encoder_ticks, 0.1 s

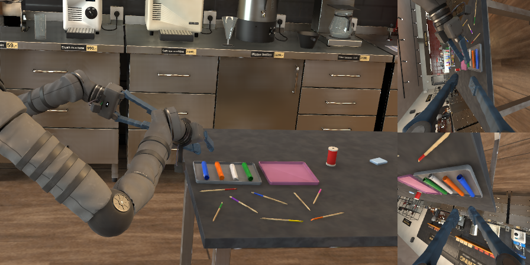R joints 37 36 -37 103 50 -61 9, 700 -167 87, 79 35 -51, -57 73 -38, 24. L joints 35 25 -44 113 46 -55 -70, 609 -35 142, 67 -67 -32, -11 34 -94, 29. Camera -271 -1370 699, 58 74 -35, 80 -60 7
2465,2457,1624,3217,2619,1351,2155,24,2447,2328,1549,3336,2568,1420,1249,29

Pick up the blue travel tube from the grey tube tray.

2673,2395,1535,2974,2994,1118,2064,24,2548,2331,1466,3195,2848,1529,1022,29
